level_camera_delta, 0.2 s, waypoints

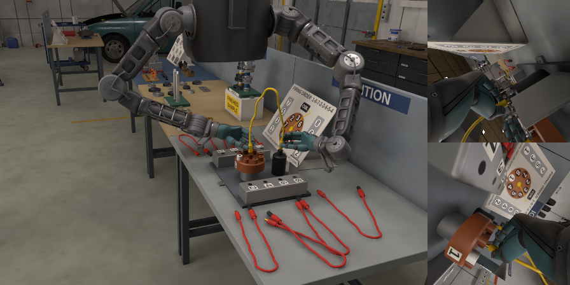R 147 557 1282, 65 16 -75, 74 8 66, 9, tips 15 31 125, 21 55 126, 5 55 126, -13 50 123. L 284 559 1311, -97 14 19, -20 -5 -98, 10, tips 15 -34 125, 20 -59 127, 4 -60 125, -13 -54 122. Base. Camera 1500, 1 39 92, 100 -2 0

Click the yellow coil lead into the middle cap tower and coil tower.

R500502499502500502491t502529489i499482493m500492496r501497499 L500502500500500499490t503474490i500519492m500506497r501502500 B500500500
